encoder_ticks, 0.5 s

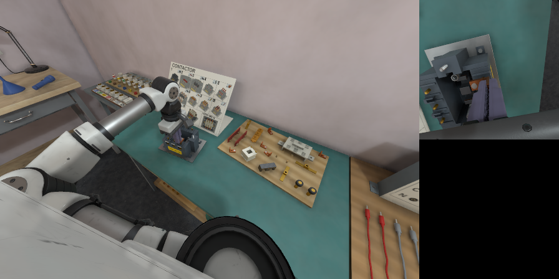R joints -98 98 80 113 79 96 79, 579 288 119, 0 0 -100, -99 10 0, 3. Torso joints 609. Base. Head 20 47. Camera 245 27 551, 64 23 -73, 34 -94 0
936,3161,2954,3332,2942,3144,2949,3,609,0,0,2048,2273,2583

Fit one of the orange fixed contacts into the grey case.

935,3157,2960,3335,2948,3140,2949,0,609,0,0,2048,2272,2583
